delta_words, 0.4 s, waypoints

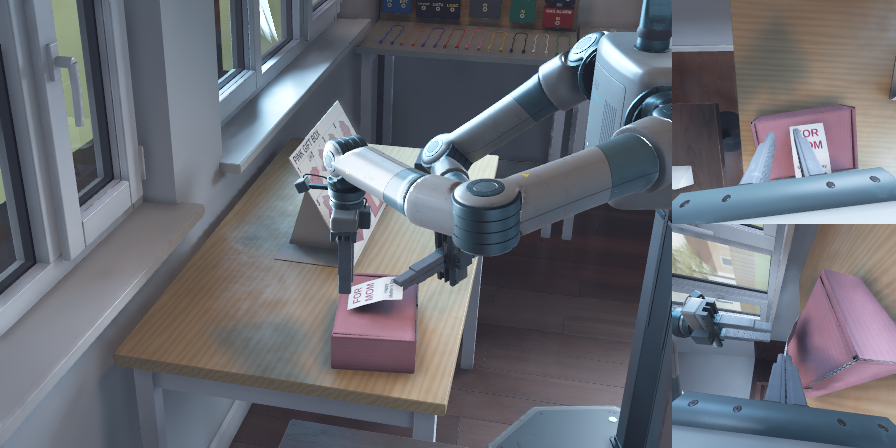R 135 882 1530, -77 15 -62, 12 99 10, 0. L 23 849 1477, 0 100 0, 10 0 99, 34. Base. Camera 1000, 0 44 90, 100 0 0

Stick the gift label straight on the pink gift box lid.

R right 4 down 22 tipaway 0 close 1 L right 18 down 62 away 46 tipaway 0 B500500500
